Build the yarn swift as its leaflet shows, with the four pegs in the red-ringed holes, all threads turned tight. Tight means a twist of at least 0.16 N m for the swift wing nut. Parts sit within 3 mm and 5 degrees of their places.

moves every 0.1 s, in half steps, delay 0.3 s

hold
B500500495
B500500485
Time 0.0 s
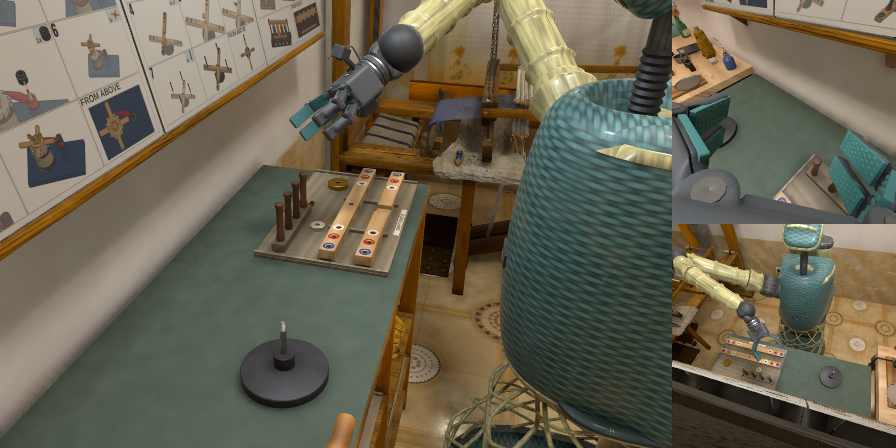C530 R490586487430551450463533587112e599533613

B500500478
B500500482
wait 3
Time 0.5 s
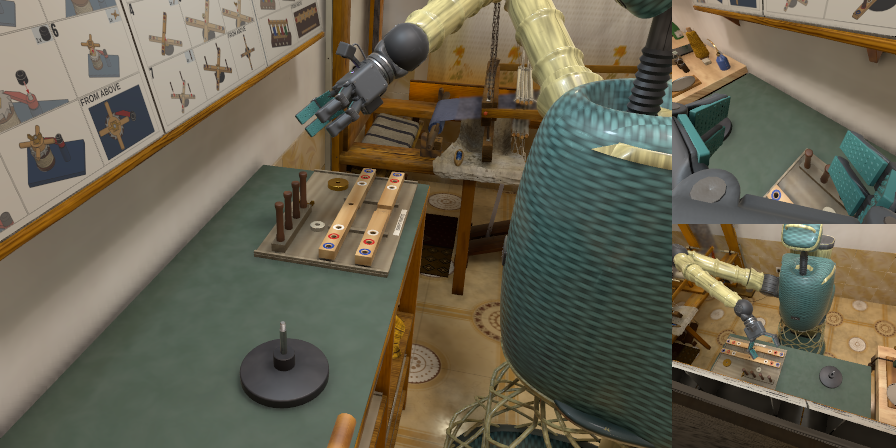C530 R493586494427551454467533588112e608534614

hold
E500499
R499500498 E506484
E516457
E525431
E529420
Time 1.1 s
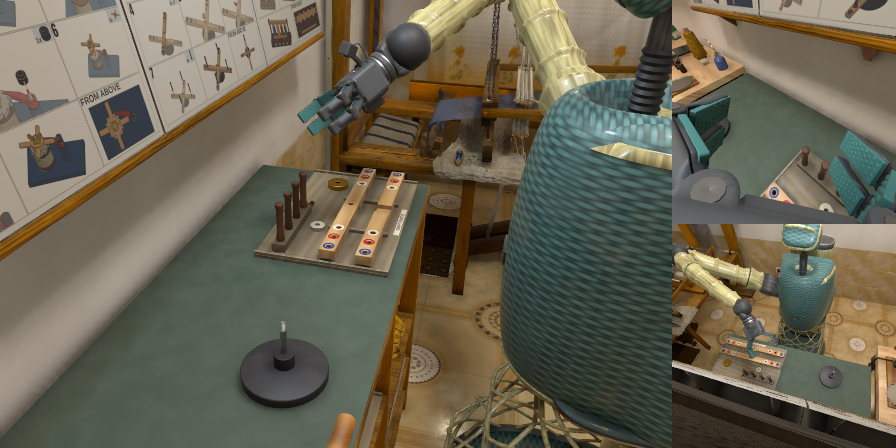C530 R492586494427551454467533589112e608533614

E525431
hold
hold
hold
hold
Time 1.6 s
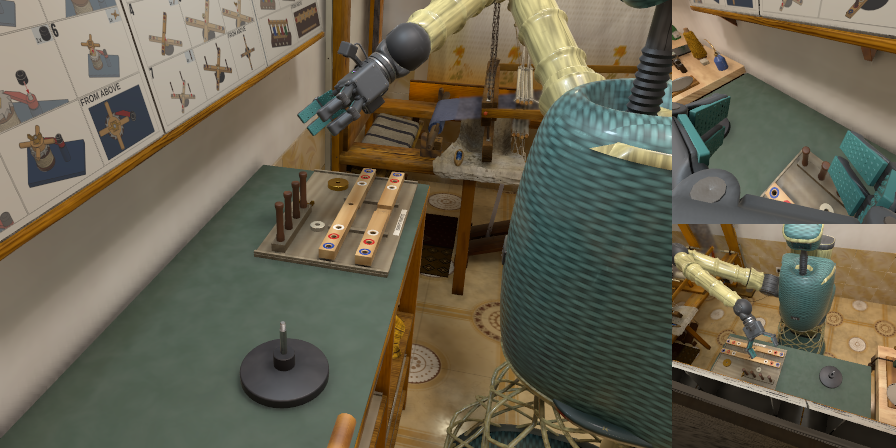C530 R492586494427551454467533588112e608533614

hold
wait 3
R500500498498500498500
R501500496495500497500
R503500493491502494500
R504498491486504492500
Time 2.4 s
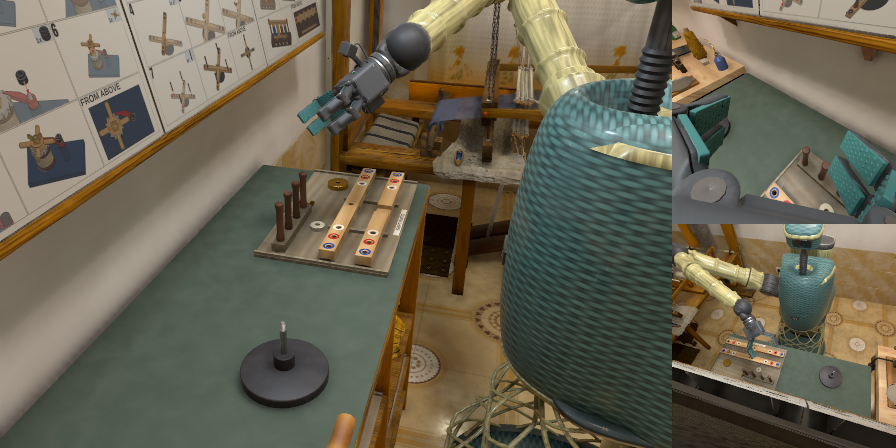C530 R492586494427551454467533588112e608534614

R506496489482504489500
R506496487477504486500
R507496484472504483500
R507494482468506482500
R509490482463506478500
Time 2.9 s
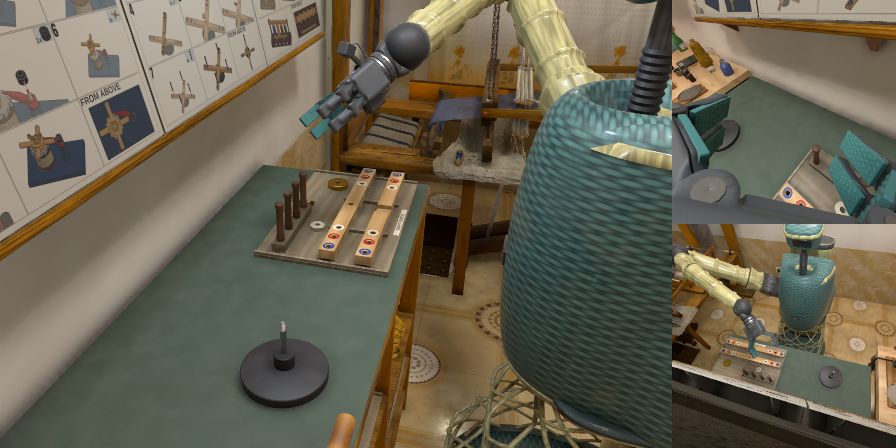C530 R493585492430550449473547584112e607535615

R508486480459506475500
R508482480456508474500
R506478478452510470500
R505472481449510469500e499512506
R501466484445510466500e501514508
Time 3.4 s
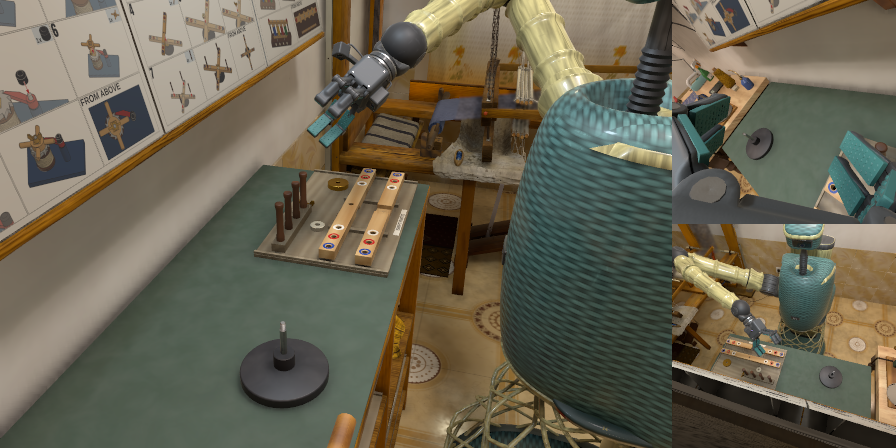C530 R495583488436546439488573568112e607538616

R499460486440510464500e500520510
R496458491438512463500e498524513
R493454495435512459500e498526513
R490450502433512458500e500528512
R483446509431514458500e500528512
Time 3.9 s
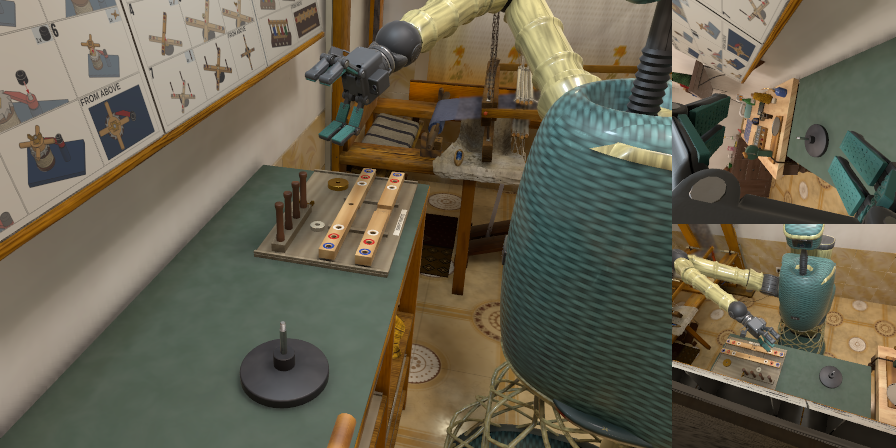C530 R496575483441532426521595524112e607542618

R477444519427514457500e498530513
R473444528424514455500e499530514
R469446539422514456500e501530514
R465446549420514454500e502530512
R460454558418514454500
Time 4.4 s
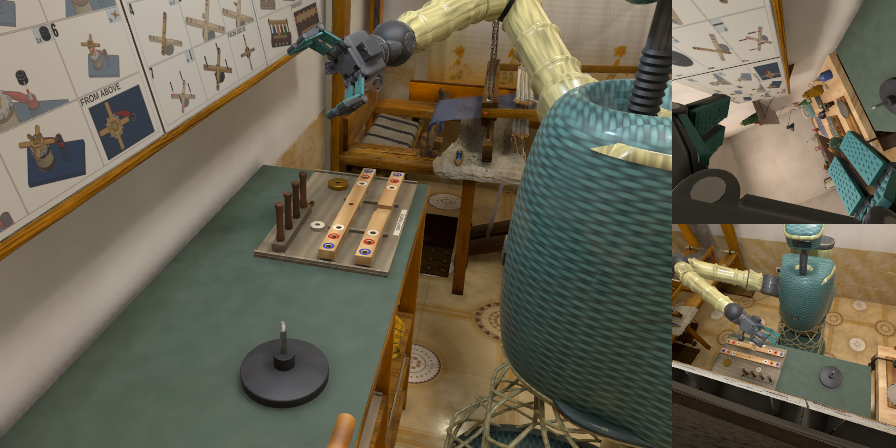C530 R492561485439506421557572461112e607548621

R456460569416516455500
R454470578414516455500
R453482586415516457500
R455492594415518459500
R455504598415520459500e504528509
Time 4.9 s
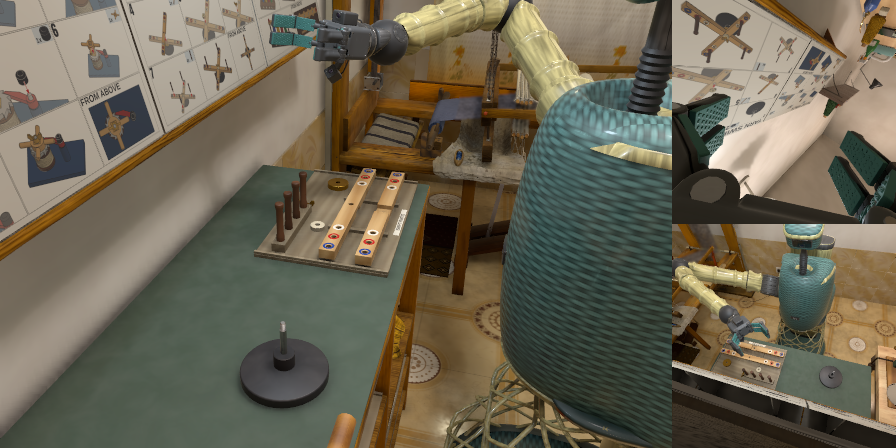C530 R481546502423480439564487424112e608556625

R458516602413522461500
R463530605414524463500
R470540599416524465500
R480540589416524467500
R491544581417526469500e505516503
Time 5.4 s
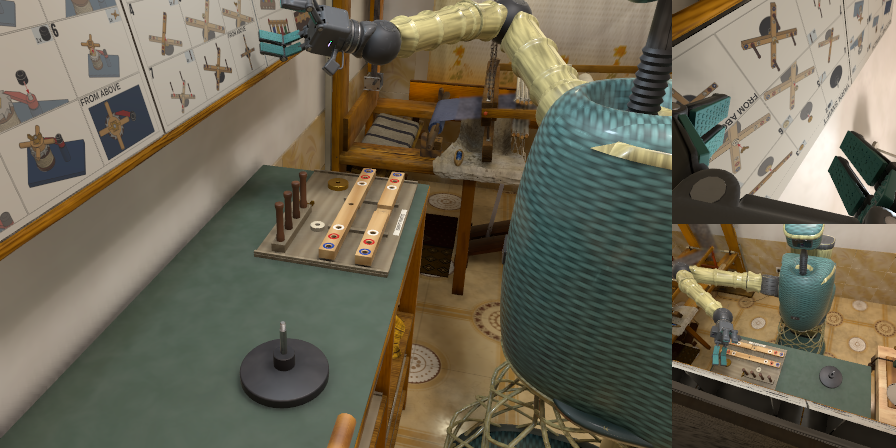C530 R469546525408477469536419453112e610562627

R499546571421528472500e503514504
R506550562426530473500e503508504
R510558555428530473500
R518564552430532475500
R525560544434532476500
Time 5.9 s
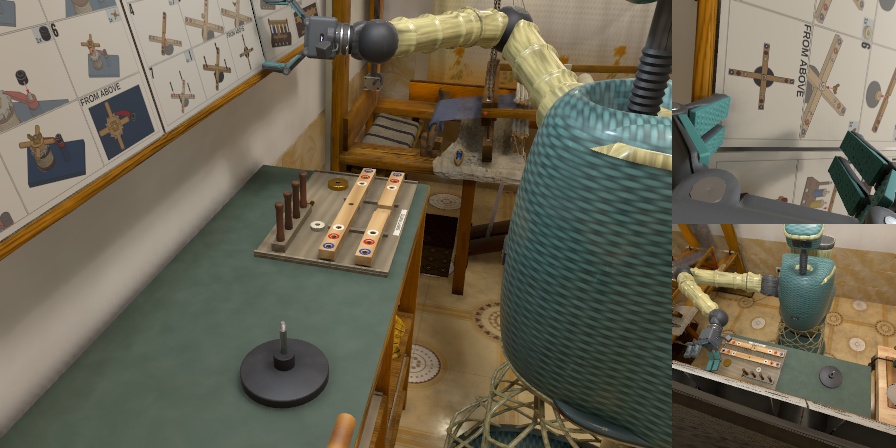C530 R465558551400500506502405530110e612568629

R529560533441532477500
R533558526445532476500e500508502
R537556522447532476500e498508500
R538554517453532476500e498504500
R539548511457532480500e500502500
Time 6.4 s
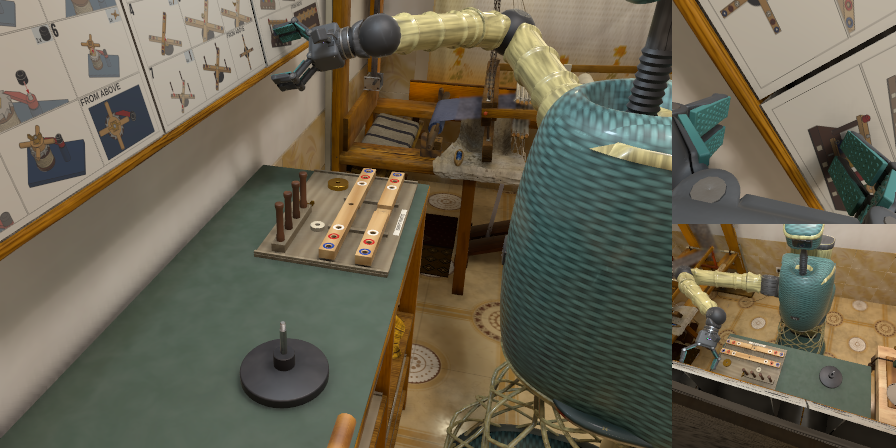C530 R471576564409533524500441581112e614570629

R542546506461530479500e500502500
R543542502466528480500e500502500
R541536500470526481500e500502500
R538532499474524481500e498504500
R536526497476522482500
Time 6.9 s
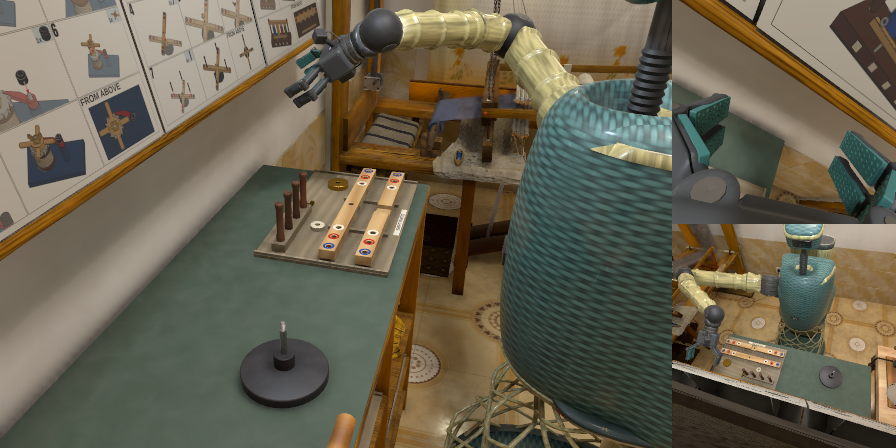C530 R481589568424559528516475595112e615572630

R532522496481520485500
R529518494485516487500
R526516495488514488500
R522512496488512490500
R518508497490510492500
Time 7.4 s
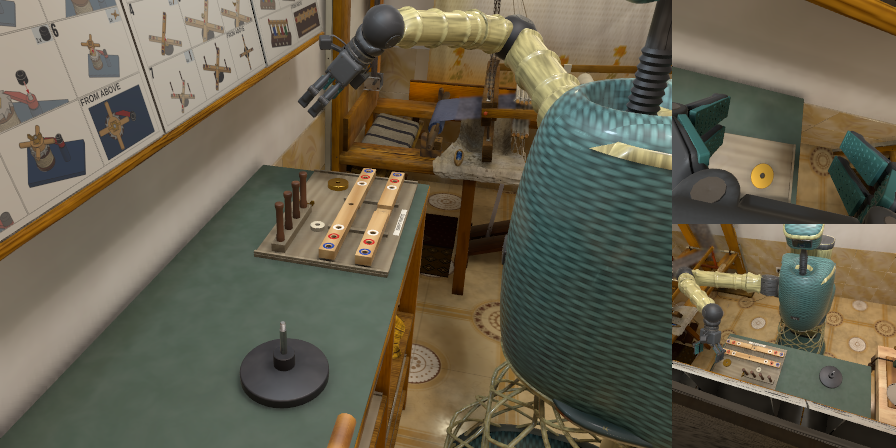C530 R491597568441576527535494593112e616573630

R511504496495508495500
R507504497497504496500
hold
hold
hold
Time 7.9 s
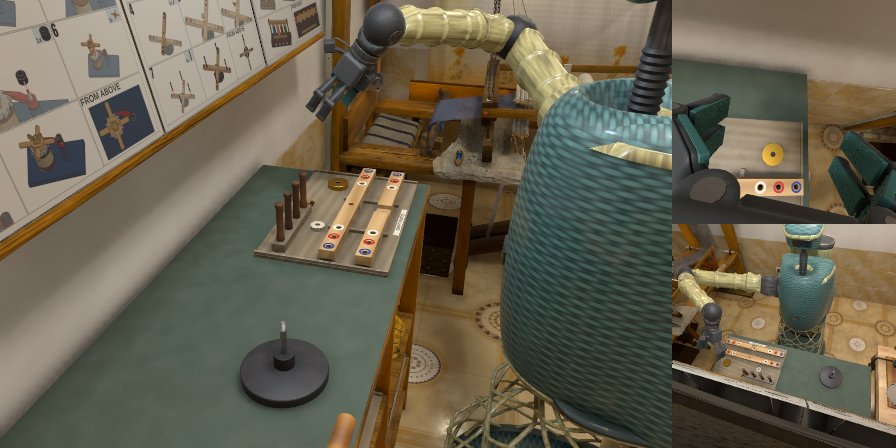C530 R497600567450583525545500589112e616572630

hold
hold
R500528498500500500460
R500560498500500500460e499528504
R500588500500500500461
R500604500
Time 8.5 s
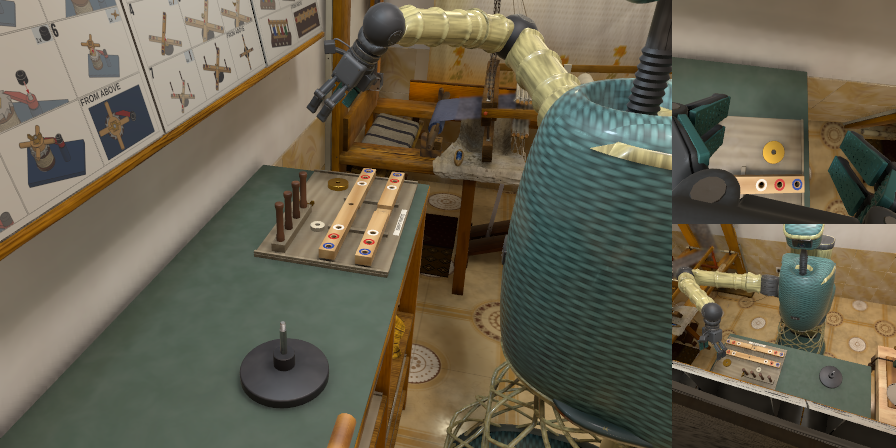C530 R497601567451584525545500589112e616573630

R502594500
R502568498500500500500
R500536498
hold
hold
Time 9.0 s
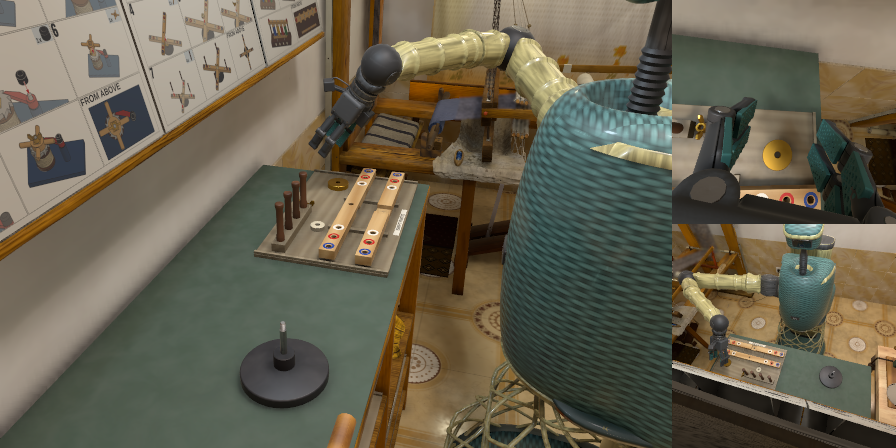C530 R497625567451584525546500589070e617581632

R502498498
hold
hold
R513518504502500500494
R526538507
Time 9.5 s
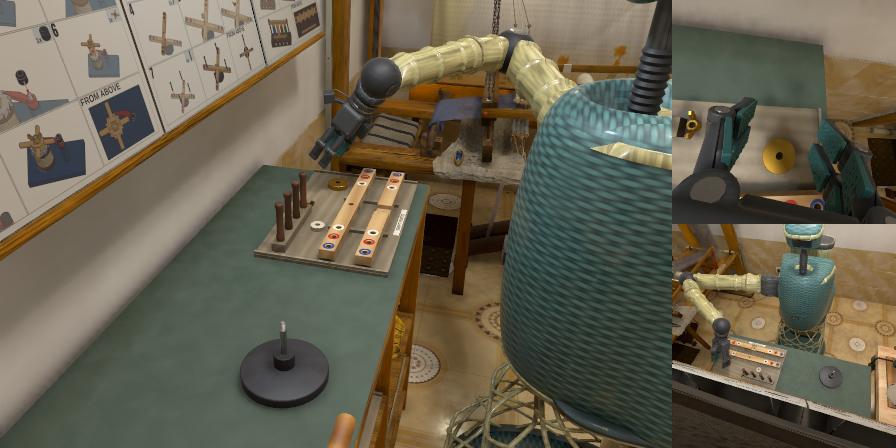C530 R497628567451584525545500589070e617582632

R522548506
R509548502
R500544498
R502540498
R502524498
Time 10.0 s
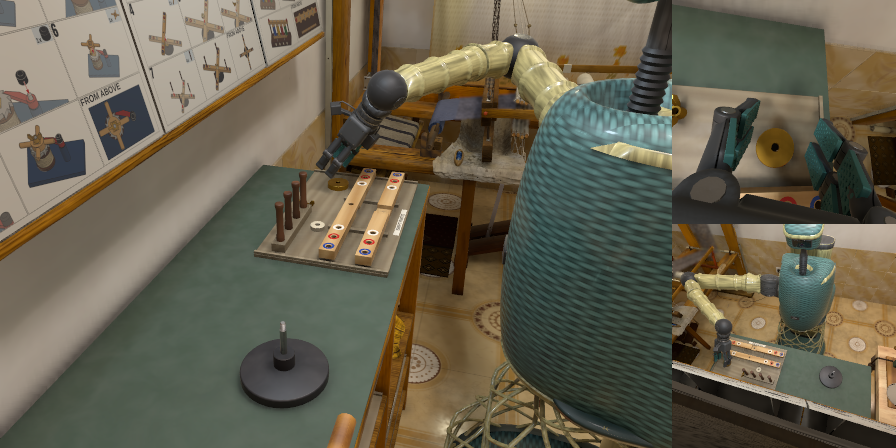C530 R501637568451584525545500589064e621586632

hold
hold
hold
hold
R500500500500500500460
R500498500500500500460
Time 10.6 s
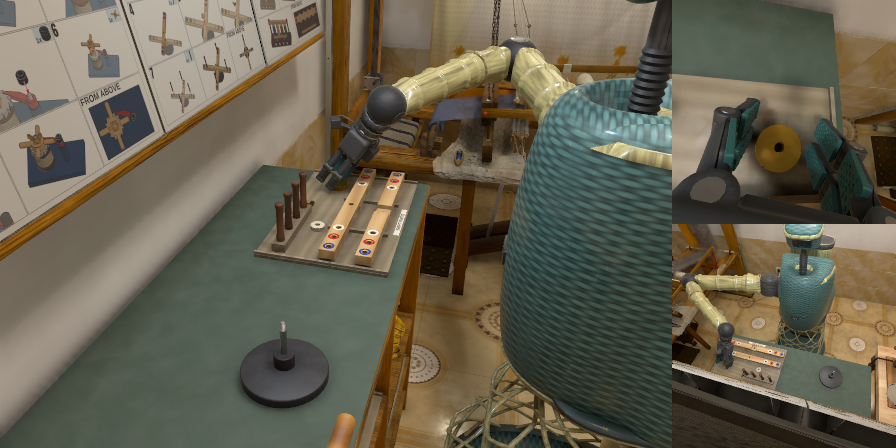C530 R501643568452584525545500589064e620587632

R500498500500500500460
R500500500500500500490
R500482498500500500490
R500454498500500500490
R499424496e500486498
R499400494
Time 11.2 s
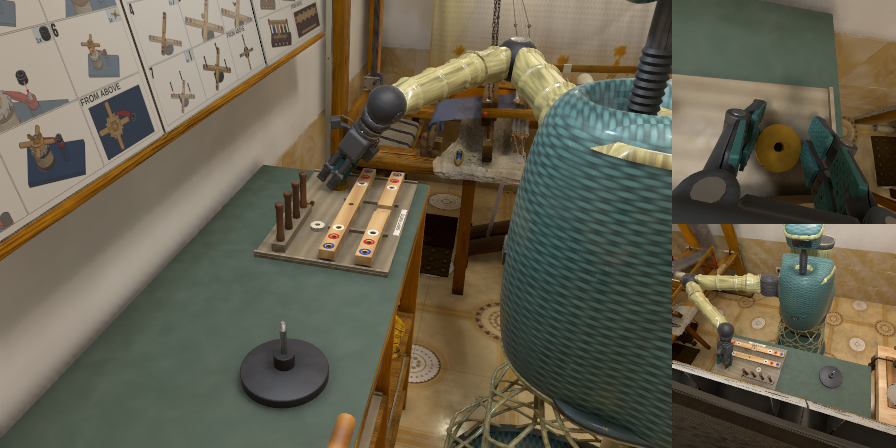C530 R501643568452584525545500589051e621587632

R498396478500496500500
R494404448500488500500
R490428414500480500500
R489462388500472500500
R488486374500468500500e422460484
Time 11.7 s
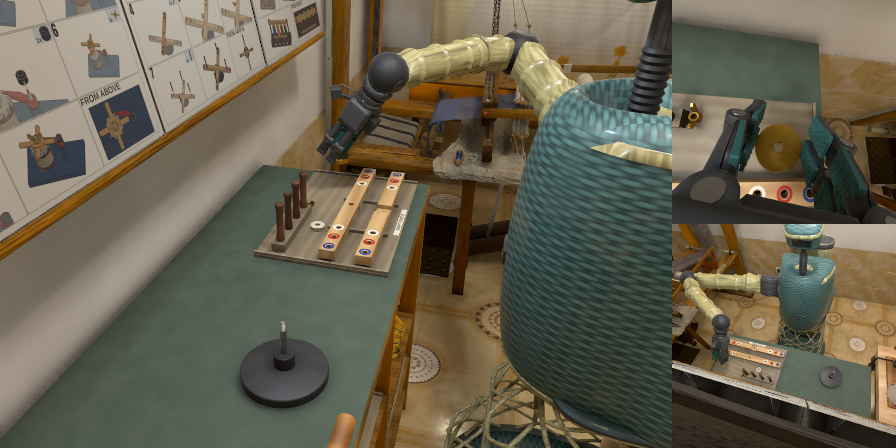C530 R501620565451584523543500590051e618579631

R490498370500466500500e413466480
R490500370500466500500e408466475
R490500370500468500500e403464470
R489500368498468500500
R489500366498466500500
